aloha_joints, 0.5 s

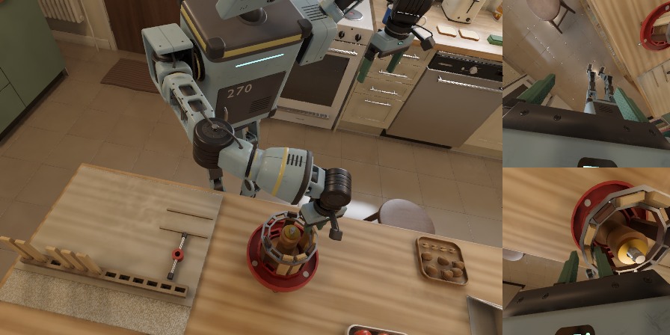R joints 103 8 -96 56 -86 86 58, 582 -65 210, -1 0 -100, -18 -98 0, 30. L joints -2 142 39 108 142 -87 42, 352 251 494, 0 0 -100, 0 -100 0, 110. Torso joints 499. Base. Camera 798 -477 986, -49 37 -79, 50 86 9
[-0.031, 2.481, 0.683, 1.883, 2.480, -1.516, 0.727, 1.00, 1.803, 0.147, -1.674, 0.980, -1.495, 1.502, 1.006, 0.27, 0.499, 0.000, 0.000, 0.000]

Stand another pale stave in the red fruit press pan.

[-0.031, 2.481, 0.684, 1.883, 2.480, -1.516, 0.728, 1.00, 1.866, 0.179, -1.647, 1.016, -1.465, 1.566, 1.003, 0.27, 0.499, 0.000, 0.000, 0.000]
